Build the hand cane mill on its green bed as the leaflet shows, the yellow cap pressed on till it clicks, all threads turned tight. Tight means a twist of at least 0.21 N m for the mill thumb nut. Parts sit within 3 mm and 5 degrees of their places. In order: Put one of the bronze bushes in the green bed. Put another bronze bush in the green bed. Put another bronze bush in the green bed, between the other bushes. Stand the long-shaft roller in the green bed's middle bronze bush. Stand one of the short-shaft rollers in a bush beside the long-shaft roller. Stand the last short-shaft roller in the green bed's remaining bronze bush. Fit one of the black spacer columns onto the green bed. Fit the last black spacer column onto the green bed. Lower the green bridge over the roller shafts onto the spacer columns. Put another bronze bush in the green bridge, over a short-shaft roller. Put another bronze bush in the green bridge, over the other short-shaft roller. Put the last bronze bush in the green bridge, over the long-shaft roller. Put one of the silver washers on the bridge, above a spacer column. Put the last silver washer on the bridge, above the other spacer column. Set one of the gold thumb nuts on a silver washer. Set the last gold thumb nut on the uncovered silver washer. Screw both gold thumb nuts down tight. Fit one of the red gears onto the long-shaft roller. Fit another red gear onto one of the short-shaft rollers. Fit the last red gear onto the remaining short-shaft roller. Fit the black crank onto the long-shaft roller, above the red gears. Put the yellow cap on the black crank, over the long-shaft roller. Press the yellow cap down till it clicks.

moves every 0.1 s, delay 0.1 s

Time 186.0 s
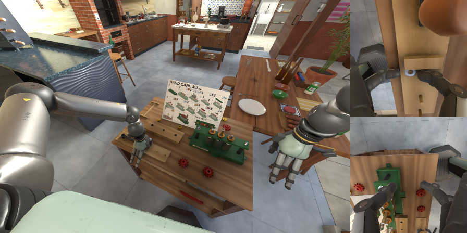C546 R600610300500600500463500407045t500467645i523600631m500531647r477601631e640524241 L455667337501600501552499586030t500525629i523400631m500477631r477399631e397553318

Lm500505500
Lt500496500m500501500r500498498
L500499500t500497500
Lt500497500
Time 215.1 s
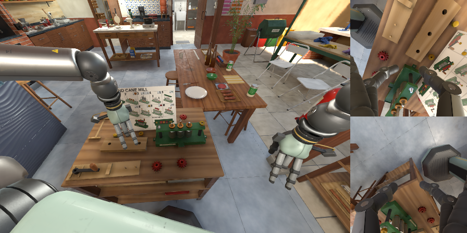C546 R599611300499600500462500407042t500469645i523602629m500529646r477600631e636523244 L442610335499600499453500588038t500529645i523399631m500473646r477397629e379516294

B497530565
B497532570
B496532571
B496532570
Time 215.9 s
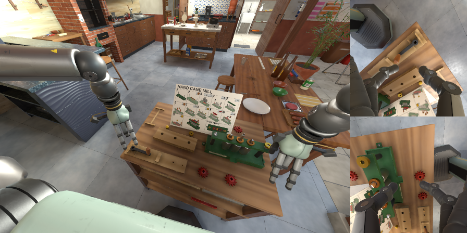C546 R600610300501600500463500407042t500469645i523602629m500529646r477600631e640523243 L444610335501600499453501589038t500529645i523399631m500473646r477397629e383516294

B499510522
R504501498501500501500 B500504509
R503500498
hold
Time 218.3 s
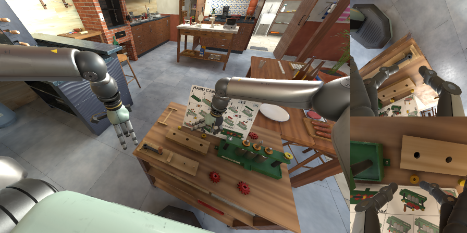C546 R552643357500600500406500534042t500469645i523602629m500529646r477600631e589544302 L443610334500600500453501588038t500529645i523399631m500473646r477397629e384516296

R497523515501509500500e479518508
R500513506
hold
hold
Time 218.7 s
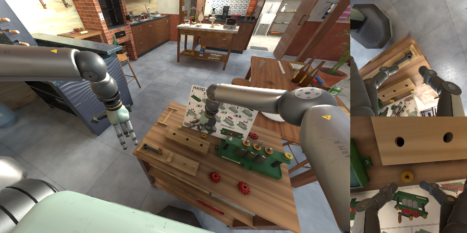C546 R550651363500600500411500545042t500469645i523602629m500529646r477600631e584548304 L444610334500600499453501588038t500529645i523399631m500473646r477397629e385516296

hold
hold
hold
R502499499
R503499499
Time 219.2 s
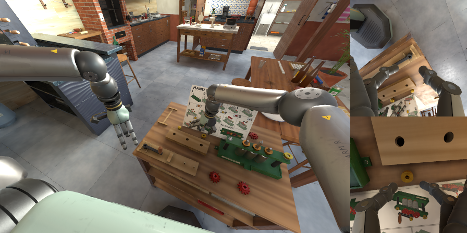C546 R550651363500600500410500544042t500469645i523602629m500529646r477600631e585548304 L444610334500600499453501588038t500529645i523399631m500473646r477397629e385516296

hold
hold
R501499499
hold
R501507499500501500500
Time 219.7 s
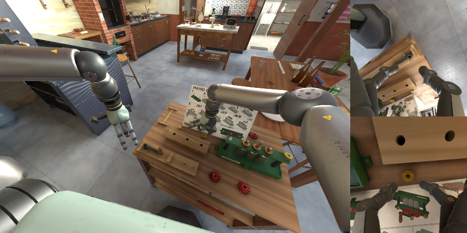C546 R551651364500600500410500544042t500469645i523602629m500529646r477600631e585548304 L444610334500600499453501589038t500529645i523399631m500473646r477397629e384516296

R503520499
R503527498500501500500
R502523498
R501515498
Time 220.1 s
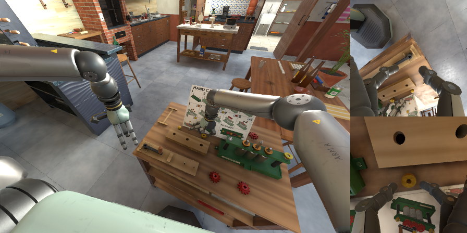C546 R552660364500600500411500546042t500469645i523602629m500529646r477600631e583553304 L444610334500600499453501588038t500529645i523399631m500473646r477397629e384516296

hold
hold
R500499499t500502500m500499500r500502498
Rt500505500m500495500
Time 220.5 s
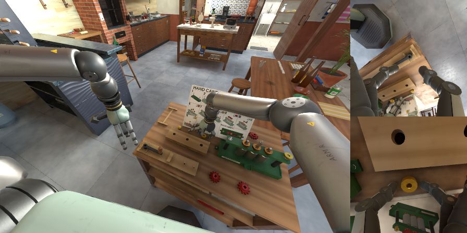C546 R552662364500600500411500546041t500470645i523602629m500529646r477600631e583556305 L444610334500600499453501588038t500529645i523399631m500473646r477397629e384516296

Rt500509500m500492500
Rt500510500m500489500
Rt500506499i500499501m500492498r500502498
R501499498t500512496i500494505m500481493r500499500
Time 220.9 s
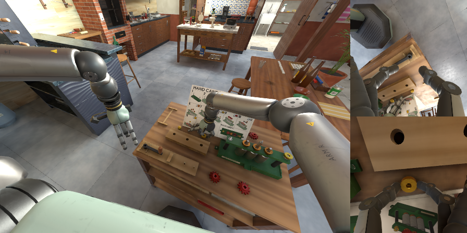C546 R552662364500600500411500546028t500476645i523602629m500522647r477599632e583556304 L444610334500600499453501588038t500529645i523399631m500473646r477397629e384516296

Rt500520491m500470485r500497503
Rt500522490i500494505m500468484r500495504
Rt500523490i500494505m500467484r500495504
Ri500493505r500495504
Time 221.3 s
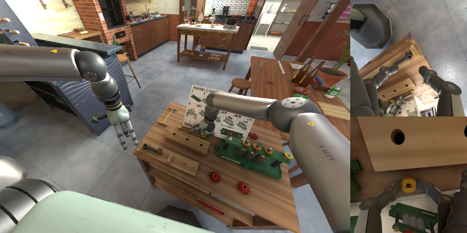C546 R552662364500600500411500546024t500479644i523596635m500521646r477594637e583556304 L443610334500600499453501588038t500529645i523399631m500473646r477397629e384516296

Ri500493505r500496503
Ri500494504r500497502
Ri500494504
R501496499
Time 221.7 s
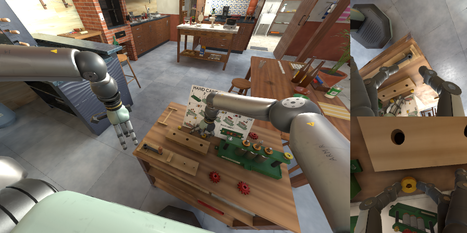C546 R552662364500600500411500546024t500479644i523588641m500521646r477589640e583556304 L444610334500600499453501588038t500529645i523399631m500473646r477397629e384516296

R501484499r500499501
R502471498500499500500
R506460493500491500500
R511456487500480500500e517466493
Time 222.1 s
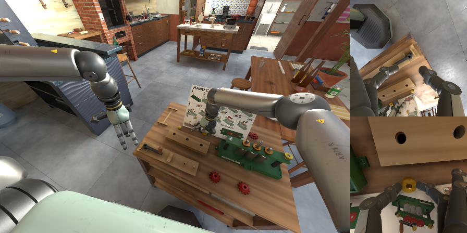C546 R552654363501600500410500543024t500479644i523585642m500521646r477588640e585552304 L444610334500600499453501588038t500529645i523399631m500473646r477397629e384516296

R519458481500468500500e523461488
R524463477500460500500e525462484
R526464475499457500500
R526465475499456500500
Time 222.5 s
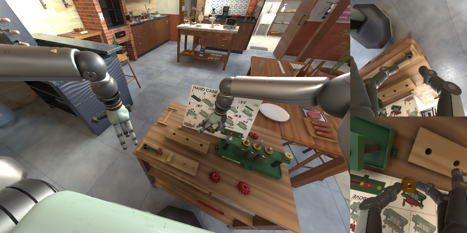C546 R562634354500600500401500486024t500479644i523585642m500521646r477587641e599531296 L443610334500600499453501588038t500529645i523399631m500473646r477397629e384516296

R526467475500456500500
R526469475500456500500
R524474476500456499500e520481478
R522479478500458500500
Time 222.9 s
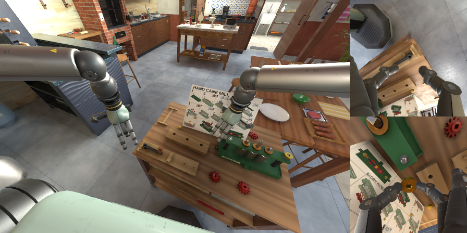C546 R572623345500600501425500433024t500479644i523585642m500521646r477587641e607521287 L443610335500600499453501588038t500529645i523399631m500473646r477397629e384516296

R518488483498469501500
R512496489497483501500e506501495
R505500495498493500500e503506501
Re500503502
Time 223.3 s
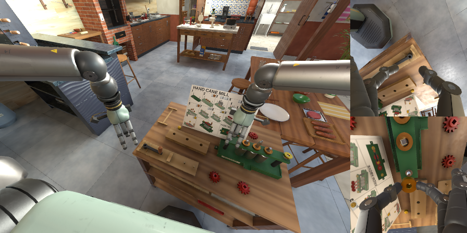C546 R578619339499600498457497410024t500479644i523585642m500521646r477587641e613517280 L443610335500600499453501588038t500529645i523399631m500473646r477397629e384516296

R500499499
hold
hold
hold
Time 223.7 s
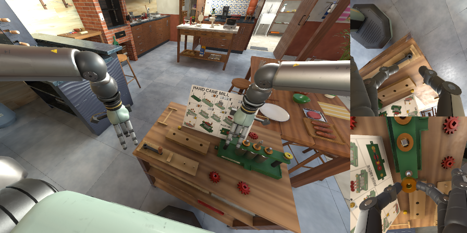C546 R578619338499600497457497410024t500479644i523585642m500521646r477587641e614518280 L443610335500600499453501588038t500529645i523399631m500473646r477397629e384516296

R501508498
R501517497
R501517497
R500512499501500500500
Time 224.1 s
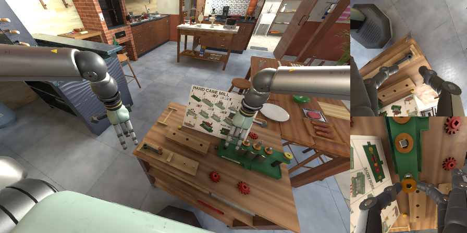C546 R578624338499600497457497410024t500479644i523585642m500521646r477587641e614521281 L443610335500600499453501588038t500529645i523399631m500473646r477397629e384516296

R500511499
R500510498e501511504
hold
R501501499
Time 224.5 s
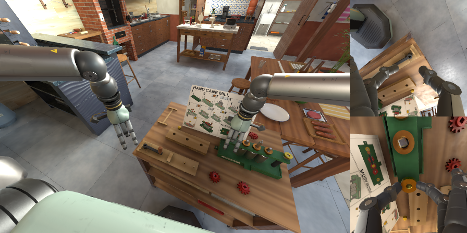C546 R578628338500600498457498410024t500479644i523585642m500521646r477587641e615524282 L443610335500600499453501588038t500529645i523399631m500473646r477397629e384516296

hold
hold
Rt500516494m500474489 L514500507500499500500t500502500m500498501
Rt500506498m500491497 L528502515
Rt500499500m500501500r500501500 L538503520501498500500m500498500e534494530
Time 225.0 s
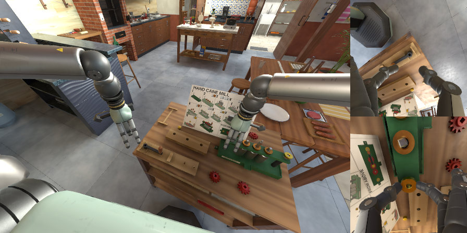C546 R579628338500600498457498410025t500478644i523585642m500521646r477587641e615524283 L449611338500600499453501588040t500530645i523399631m500472647r477397629e390514301

L543503523501497500500e538500533
Rt500499500 L545503524500497499500
Rt500499500m500499500 L545503524500497499500
Rt500497500m500502500r500499501 L545503524500497500500
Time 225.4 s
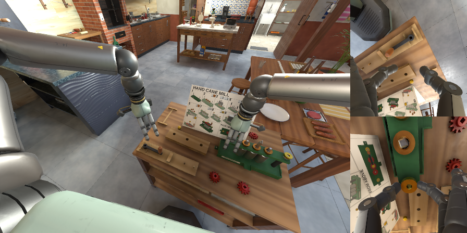C546 R578629338500600498457498410029t500476644i523585642m500523646r477587641e615524282 L468612349500600500449500586042t500531645i523399631m500471646r477397629e408513314

Rt500496500m500503500r500500501 L544503524500497500500
Rm500503500 L544503525
R500497498i500507496r500505496 L542503524501498499500
R501485495t500498500i500510494r500506496 L536503519501498499500
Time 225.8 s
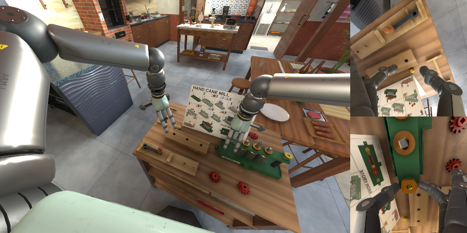C546 R578629338500600498457498410035t500473644i523585642m500526646r477587641e615524282 L485614359500600499446500584042t500531645i523399631m500471646r477397629e423514321

R505473489501500500500i500509494m500501500r500512491 L526502513501498500500e531503507
R513474474502500500500i500506495r500510493 L513499506
R522480458502500499500i500504497r500506495
R526485452i500504496r500504496 L499499498
